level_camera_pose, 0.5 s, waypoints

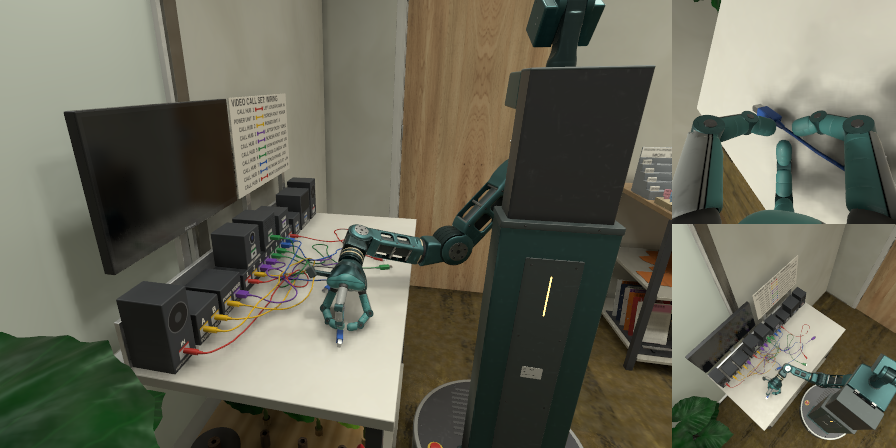R 6 526 718, -13 80 -59, 19 60 78, 22, tips 0 -19 137, 17 10 136, -17 10 137. Base. Camera 535, 0 35 94, 100 1 0
R502632429487580441519560578022t500500500i500500500m500500500 B500500500

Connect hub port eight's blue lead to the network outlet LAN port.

R502628431487580441519560578022t500499500i501501500
